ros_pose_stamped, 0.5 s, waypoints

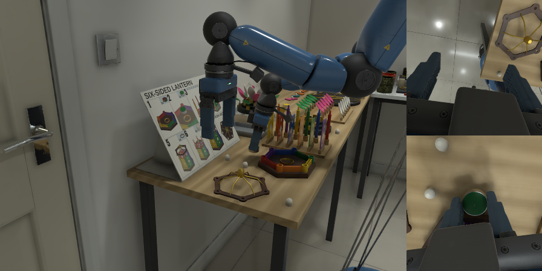R 534 50 55, 20 5 -98, 26 -97 0, 37. L 483 418 234, 0 0 -100, 0 -100 0, 94. Base. Camera 126 1092 489, 48 -81 -34, -86 -51 0
right_pose: {position: {x: 0.5337, y: 0.0504, z: 0.0550}, orientation: {x: -0.986, y: -0.131, z: -0.103, w: 0.014}}
right_gripper: {position: 0.0367}
left_pose: {position: {x: 0.4830, y: 0.4176, z: 0.2344}, orientation: {x: 1.000, y: 0.000, z: -0.001, w: 0.000}}
left_gripper: {position: 0.0940}
base: {forward: 0.0000, left: 0.0000, turn_left: 0.000}

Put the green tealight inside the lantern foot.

right_pose: {position: {x: 0.4519, y: 0.0550, z: 0.0749}, orientation: {x: -0.986, y: -0.131, z: -0.103, w: 0.014}}
right_gripper: {position: 0.0346}
left_pose: {position: {x: 0.4825, y: 0.4174, z: 0.2348}, orientation: {x: 1.000, y: 0.000, z: 0.000, w: 0.000}}
base: {forward: -0.0001, left: 0.0001, turn_left: 0.000}
